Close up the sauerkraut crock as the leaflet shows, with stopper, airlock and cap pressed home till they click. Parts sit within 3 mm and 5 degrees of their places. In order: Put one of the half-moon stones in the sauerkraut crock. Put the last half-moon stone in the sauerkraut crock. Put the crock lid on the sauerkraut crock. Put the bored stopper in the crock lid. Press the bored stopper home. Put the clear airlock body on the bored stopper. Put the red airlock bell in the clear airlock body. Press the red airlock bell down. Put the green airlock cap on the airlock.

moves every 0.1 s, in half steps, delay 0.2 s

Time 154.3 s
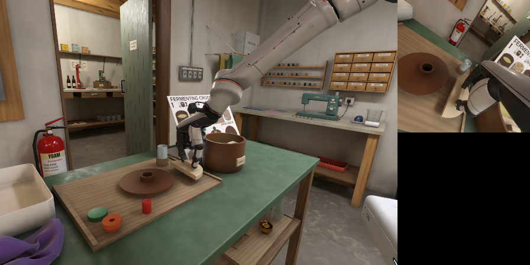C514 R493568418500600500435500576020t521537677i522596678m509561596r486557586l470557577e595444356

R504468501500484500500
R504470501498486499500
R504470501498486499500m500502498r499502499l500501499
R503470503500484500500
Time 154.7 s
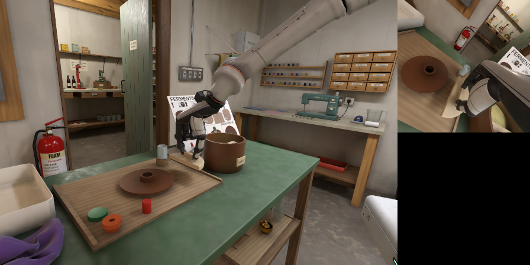C514 R494559418500600501425500567021t521537677i522596678m509562591r486558581l469559573e599442355

R505470504499484502500
R503468503499484502500
R503466503500484500500
R505468504500482500500
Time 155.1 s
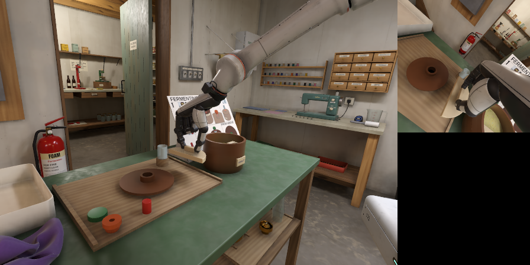C514 R494554418501600500419500559022t521537677i522596678m509564589r486560580l469560572e602441355

R507468504498480499500
R507466504498480499500
R508462507499480502500
R510462507499478502500
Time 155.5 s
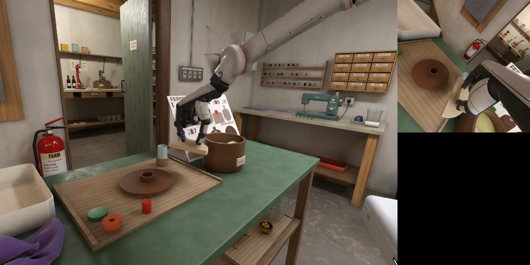C514 R495547419500600500411500546022t521537677i522596678m509564589r486560580l469560572e604440355

R511460512500476500500
R511460512498474499500
R514460515498472499500
R517458518500470500500
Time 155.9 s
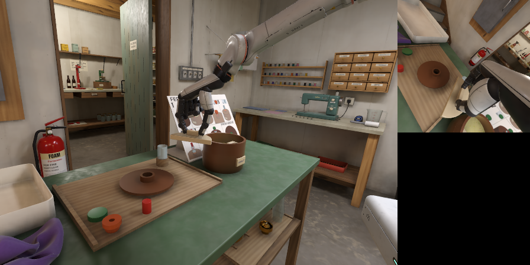C514 R496539421500600501405500530022t521537677i522596678m509564589r486560580l469560572e606440356

R522458522498468499500
R525460527498466499500
R529468535498466499500
R532474538498464499500
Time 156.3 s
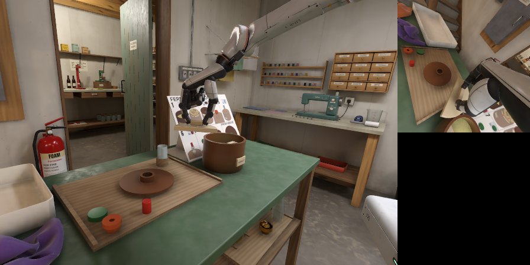C514 R499531425500600501400500507022t521537677i522596678m509564589r486560580l469560572e607440360

R537484541498464499500
R539494542498464499500
R539504542499464497500
R538512544499464497500t503520495r500501499
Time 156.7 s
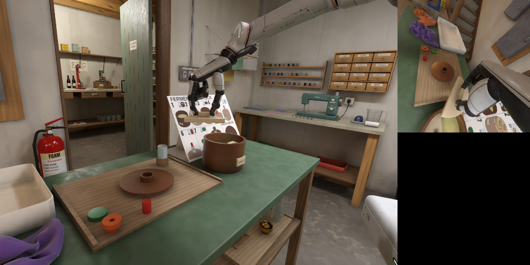C514 R504526432499600501401499483022t521537677i522596678m509564589r486560580l469560572e605444368

R538522544497464497500
R537530541497464497500
R536536539499464497500
R533542536499464497500
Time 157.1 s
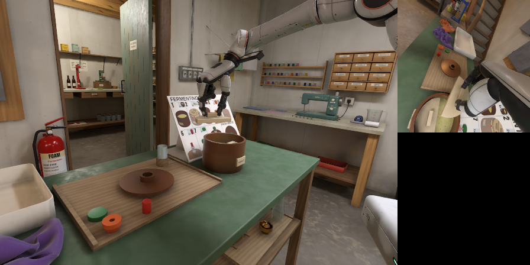C514 R513528443499600500412499453022t522537677i522596678m509564589r486561579l469560572e601451380

R529544528499468496500
R521542519499474496500
R513534511499484497500
R507526504
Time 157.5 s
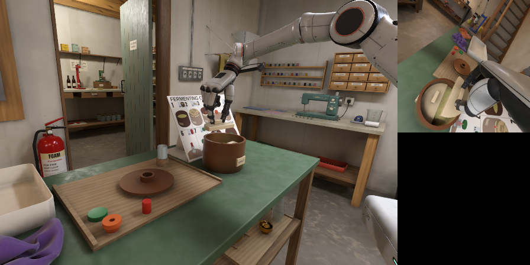C514 R520537451499600500427499431022t522537677i522596678m509564589r486561579l469560572e597462391

R504512499501500498500
hold
hold
hold
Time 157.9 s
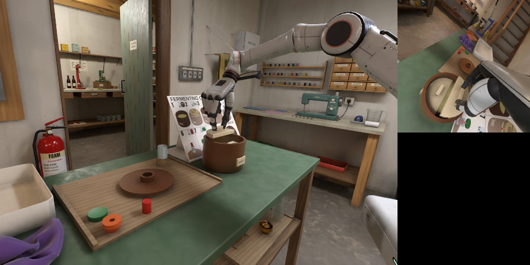C514 R521543453499600499433499426022t522537677i522596678m509564589r486561579l469560572e596467395

R503500499
R503504497
R503512497
R501518498
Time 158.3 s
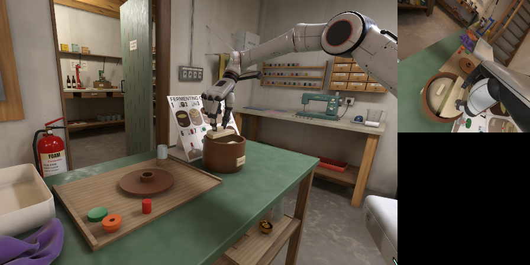C514 R521543453500600500432500426022t522537677i522596678m509564589r486561579l469560572e596467394

R500526500
R498528499
R499526497
R501524498
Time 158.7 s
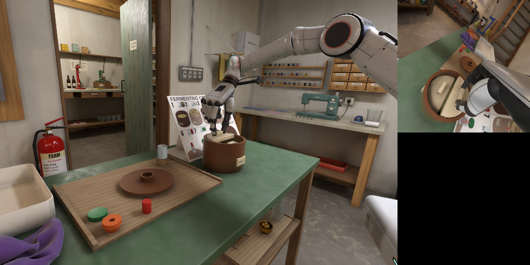C514 R521549453500600500432500426022t522537677i522596678m509564589r486561579l469560572e595468395

R503522499
R503520499
R501510498
hold
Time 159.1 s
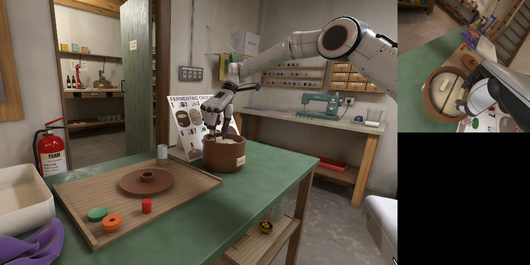C514 R521555453500600500432500426022t522537677i522596678m509564589r486561579l469560572e595469396

hold
Rt501515497i501486497
Rt500505499i500495499
Rt500499500i500501500
Rt500499500
Rt500498500i500502500
R503496499t500498500i500502500
R503484499t500494500i500506500m500499503r500499502l500499502
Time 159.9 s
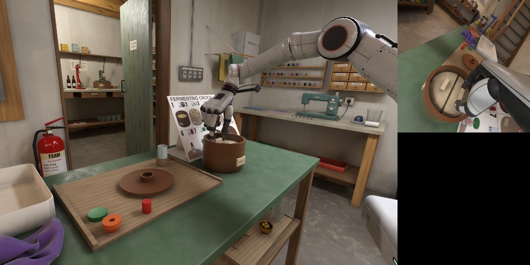C514 R521556453500600500432500426024t522535677i522598678m509564589r486561579l469560572e595469396

R501466498500502500500t500494500i500506500m500499508r500496505l500500504
R497448495496508499500t499495500m500497510r500497509l500498505
R491440489492514499500t499498500m500498510r500499506l501497508
R477442480487522500500m500500508r500500504l501498505
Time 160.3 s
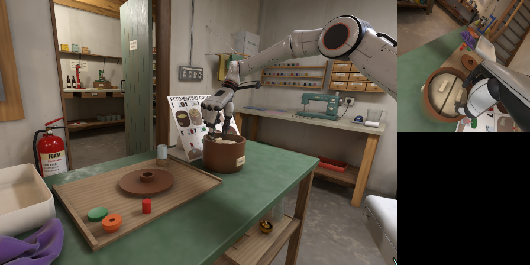C514 R521551453500600499431500427033t522529677i522604678m509563594r486558583l468559575e595468396

R464452469484528499500m499501506r500500503l501500504
R458470461482530498500r500500503l501500502
R453484457483530501500i499500500r500500503l501500502
R453496457483530501500m500500501r500500503
